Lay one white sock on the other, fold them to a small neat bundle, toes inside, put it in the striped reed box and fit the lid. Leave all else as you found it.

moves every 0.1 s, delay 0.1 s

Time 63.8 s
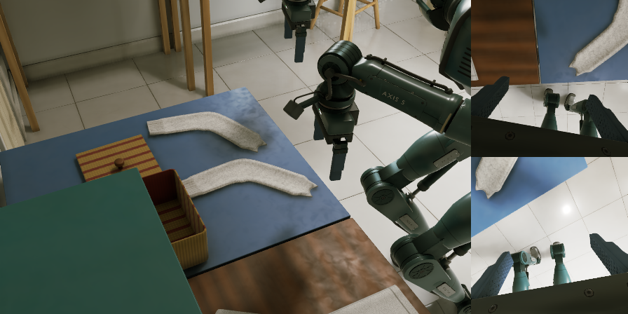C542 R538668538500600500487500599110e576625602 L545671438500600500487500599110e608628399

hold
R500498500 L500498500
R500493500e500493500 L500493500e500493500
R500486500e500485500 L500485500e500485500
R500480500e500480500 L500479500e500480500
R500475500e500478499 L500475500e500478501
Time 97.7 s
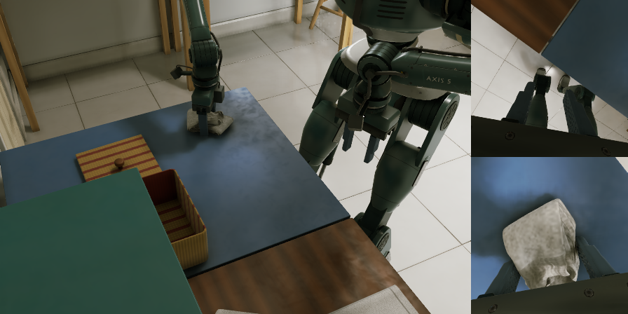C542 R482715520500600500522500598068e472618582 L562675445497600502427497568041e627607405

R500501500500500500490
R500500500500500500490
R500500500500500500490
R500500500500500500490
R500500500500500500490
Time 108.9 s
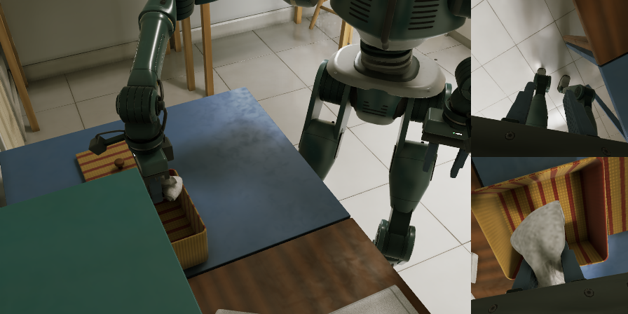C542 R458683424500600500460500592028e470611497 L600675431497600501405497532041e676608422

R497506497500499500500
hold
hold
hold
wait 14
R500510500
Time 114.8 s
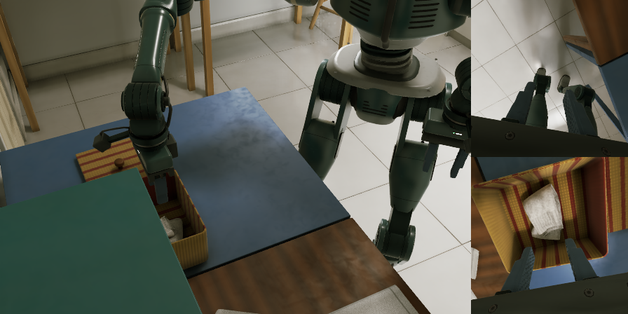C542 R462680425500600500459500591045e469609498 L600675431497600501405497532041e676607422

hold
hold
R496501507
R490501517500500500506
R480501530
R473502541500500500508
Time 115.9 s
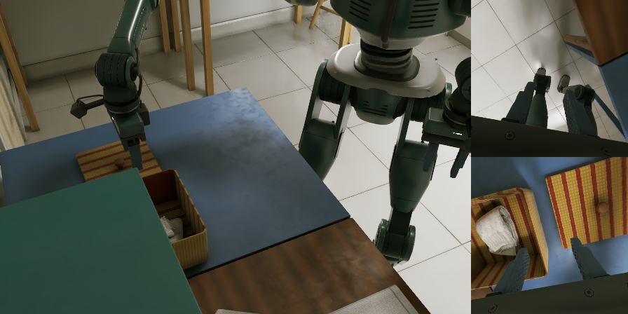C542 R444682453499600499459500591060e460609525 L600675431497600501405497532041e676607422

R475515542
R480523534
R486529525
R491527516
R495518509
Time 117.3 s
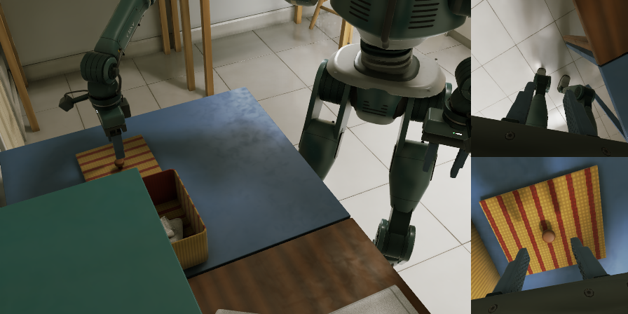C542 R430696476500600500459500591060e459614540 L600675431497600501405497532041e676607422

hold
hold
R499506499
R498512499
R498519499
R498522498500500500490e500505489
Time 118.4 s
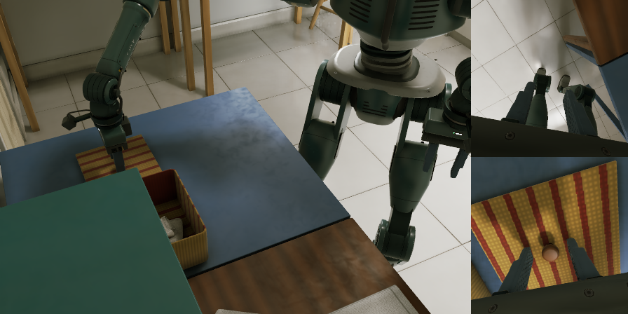C542 R429709475500600500459500591050e459617533 L600675431497600501405497532041e676608422

hold
hold
R500500501500500500460
R500500501500500500460
R500500500500500500460
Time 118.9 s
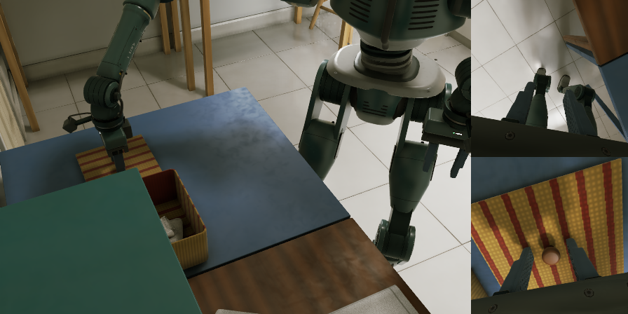C542 R429710475500600500459500591044e459618533 L600675431497600501405497532041e676608422

R500500500500500500461
hold
hold
R500499500
R500495500
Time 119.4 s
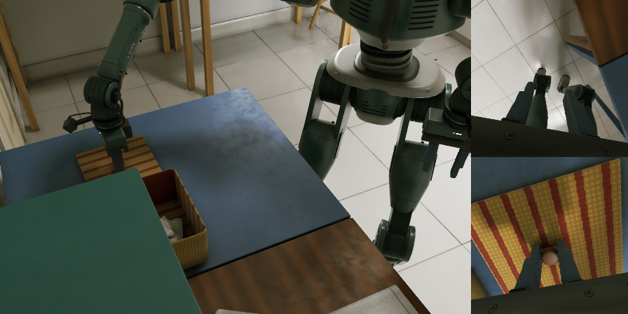C542 R429710475500600500459500591023e459618533 L600675431497600501405497532041e676608422

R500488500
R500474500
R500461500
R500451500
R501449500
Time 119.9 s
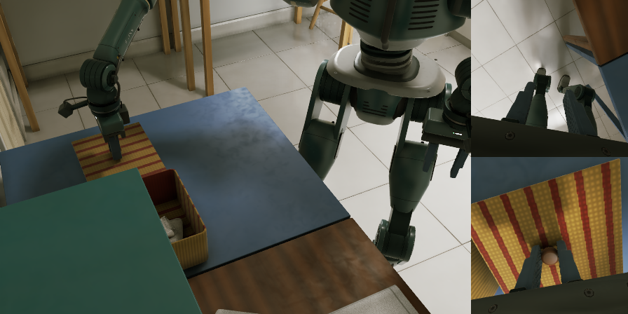C542 R429697475500600500459500591023e459614537 L600675431497600501405497532041e676608422

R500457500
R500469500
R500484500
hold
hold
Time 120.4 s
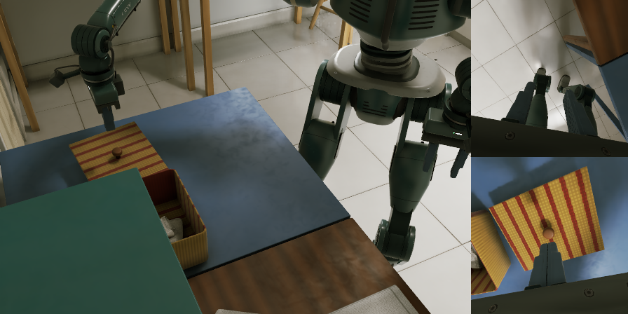C542 R429680475500600500459500591000e459610542 L600675431497600501405497532041e676608422

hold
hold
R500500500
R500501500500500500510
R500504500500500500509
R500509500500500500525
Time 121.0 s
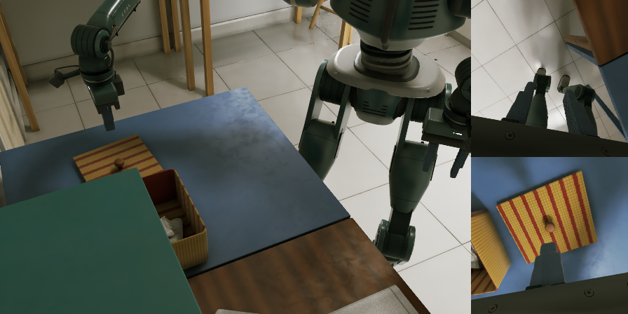C542 R429680475500600500459500591001e459610542 L600675431497600501405497532041e676608422

R500514500
R500518500500500500531
R500521500
R500522500500500500530
R500521500
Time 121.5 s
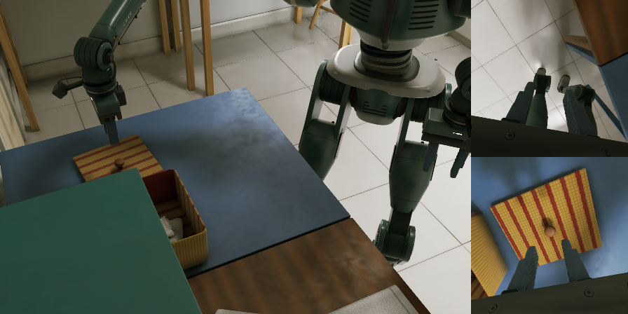C542 R429688475500600500459500591040e459612541 L600675431497600501405497532041e676608422

R500517500
R500512500
R500508500
hold
hold
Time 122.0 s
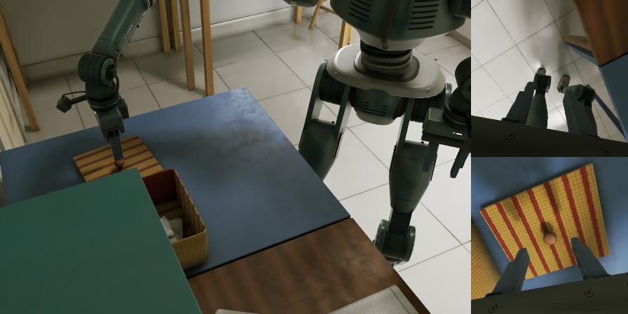C542 R429696475500600500459500591061e459614538 L600675431497600501405497532041e676608422

hold
R500506500
R500512500
R501518500
R500521500500500500490
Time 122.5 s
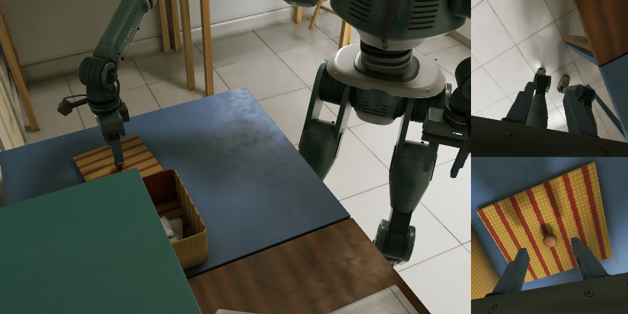C542 R429699475500600500459500591061e459615538 L600675431497600501405497532041e676608422

R500521501
R500518500
R500514499
R500510500
hold
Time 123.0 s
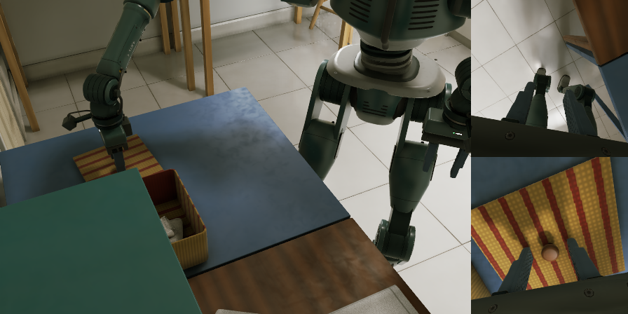C542 R429709475500600500459500591051e459619534 L600675431497600501405497532041e676608422

hold
R500500500500500500460
R500500500500500500460
R500500500500500500460
R500500500500500500463
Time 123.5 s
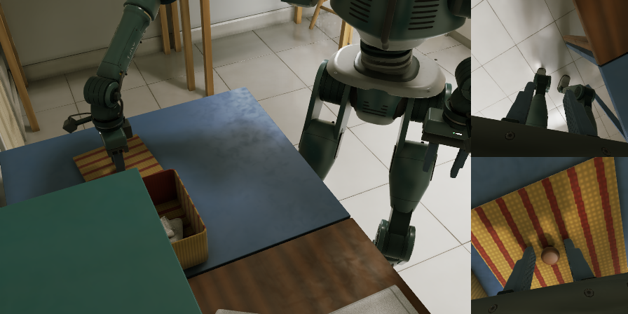C542 R429710475500600500459500591037e459619533 L600675431497600501405497532041e676608422

hold
hold
R500499500
R500495500
R500488500
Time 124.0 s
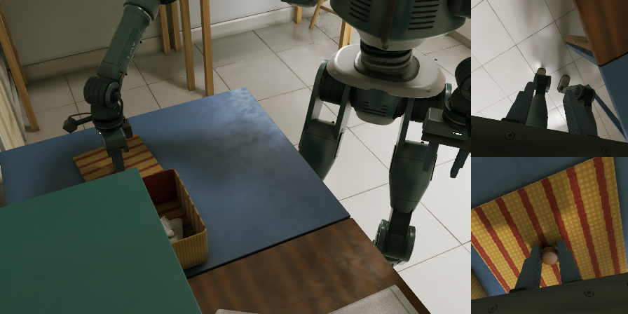C542 R429710475500600500459500591023e459619534 L600675431497600501405497532041e676608422

R500474500
R500461500
R500451500e499484515
R501449500e499485513
R501457500e501490509
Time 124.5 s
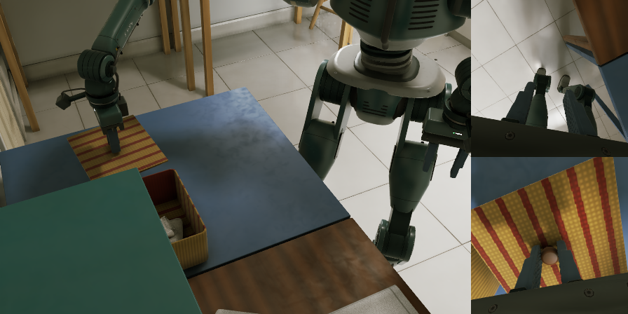C542 R429691475500600500459500591023e459614539 L600675431497600501405497532041e676608422

R500469500e501493506
R500484500
R500495500
hold
hold
hold
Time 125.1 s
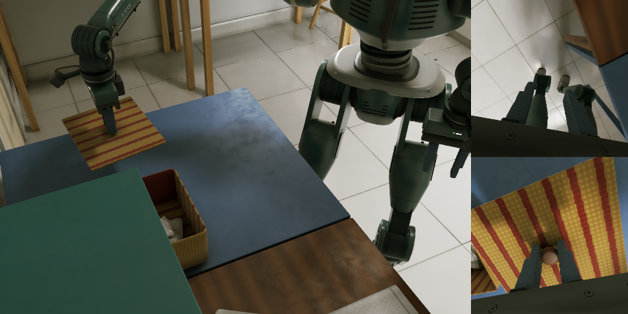C542 R429680475500600500459500591023e459610542 L600675431497600501405497532041e676608422

R504500493500501500500
R508500483
R515500470500502500500
R521500459500503500500
R524499452500503500500
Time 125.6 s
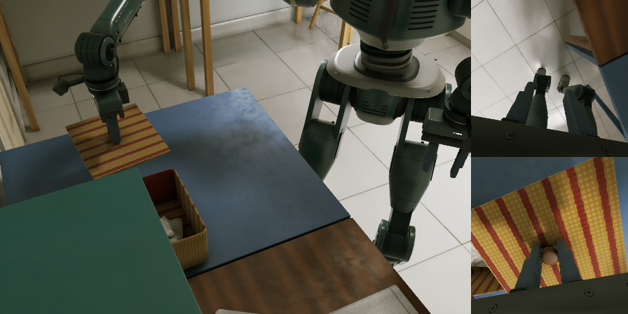C542 R434680466500600500462500592023e459610537 L600675431497600501405497532041e676608422

R525499450500503500500
R526500449499504500500
R526500450499504500500e511499454
R526499450500503500500e516497453
R524500452500503500500
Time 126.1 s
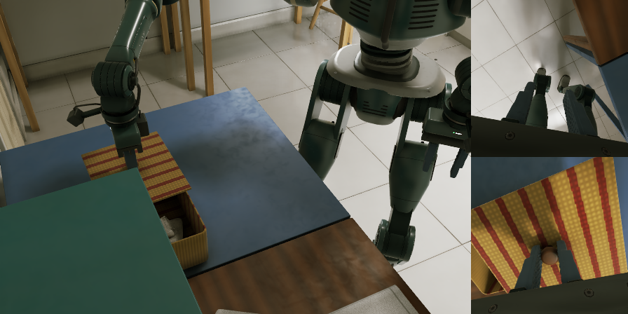C542 R448680439500600500468500595023e463610513 L600675431497600501405497532041e676607422

R520503459
R516506469499502500500
R509507482
R503506493
R500503499
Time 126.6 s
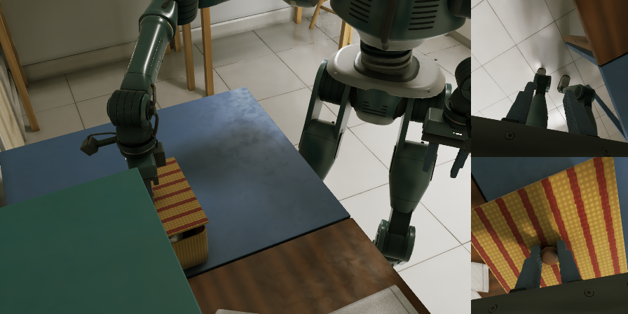C542 R456683422500600500471500596023e471612494 L600675431497600501405497532041e676608422

hold
hold
R500501500
R500503500501501501500
R500504501
R499504501
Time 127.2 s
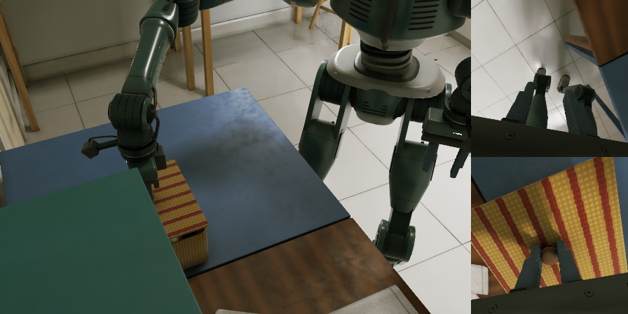C542 R456684422500600500472499596023e472613494 L600675431497600501405497532041e676608422

R499506501
R500507500
R500508500
R500508500
R500507500
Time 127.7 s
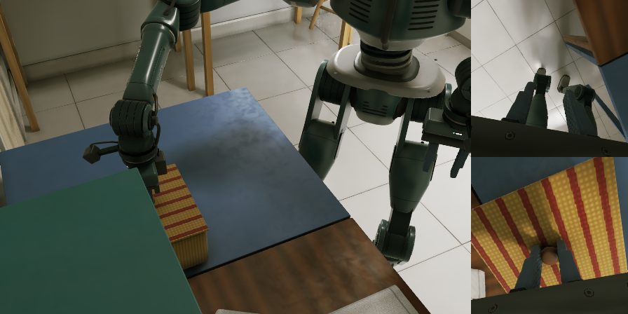C542 R456688422500600501472499596023e472614493 L600675431497600501405497532041e676608422

R500505500
hold
hold
R500505500500500500533
hold
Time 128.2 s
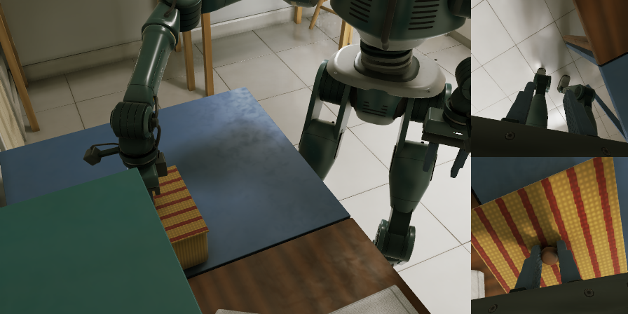C542 R456689422499600500472499596023e472615493 L600675431497600501405497532041e676608422

hold
hold
R500500500
hold
R500497500
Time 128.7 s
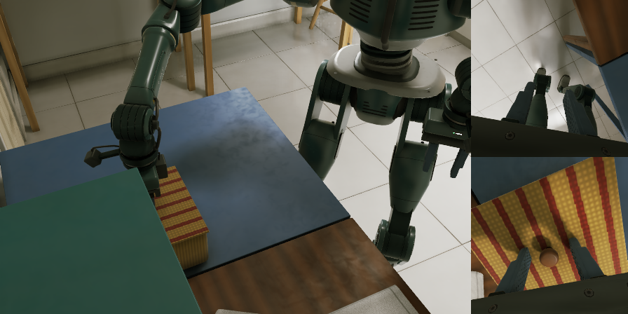C542 R456690422500600500472500596056e472616493 L600675431497600501405497532041e676608422

R500491500
R500482500
R500474500
R500465500
R500458500
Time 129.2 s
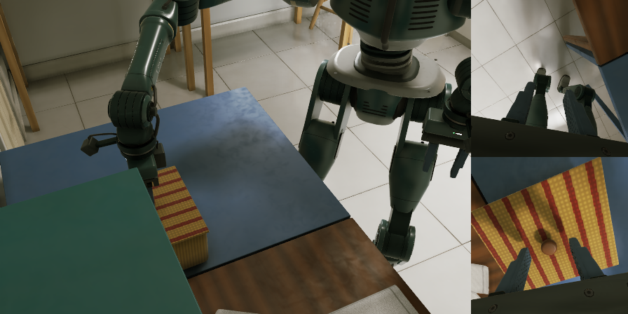C542 R456681422499600500472499596056e472612494 L600675431497600501405497532041e676608422

R501458501
R501466501
R500478500
hold
hold
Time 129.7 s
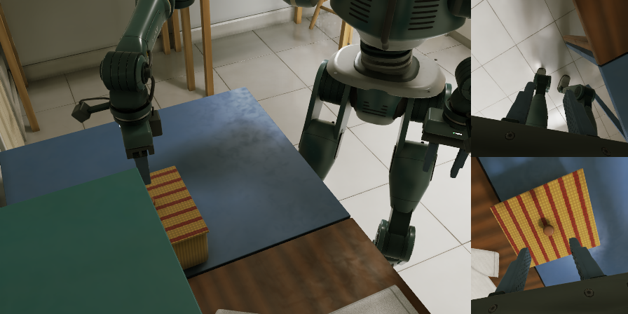C542 R456664422499600500472500596056e471604496 L600675431497600501405497532041e676608422

hold
R500500500
hold
hold
hold
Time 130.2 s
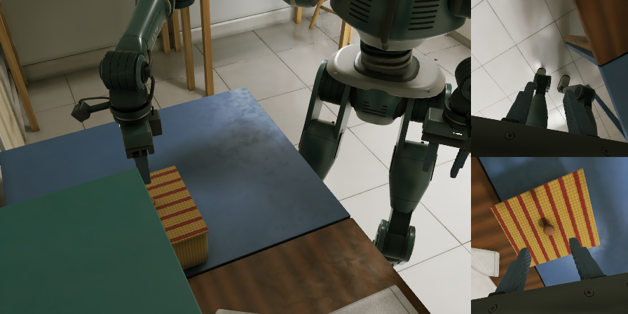C542 R456664422499600500472499596056e471604496 L600675431497600501405497532041e676608422

hold
hold
hold
hold
hold
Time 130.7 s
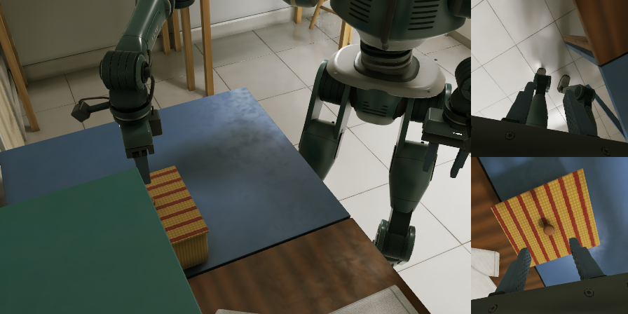C542 R456664422499600500472499596056e471604495 L600675431497600501405497532041e676608422

done
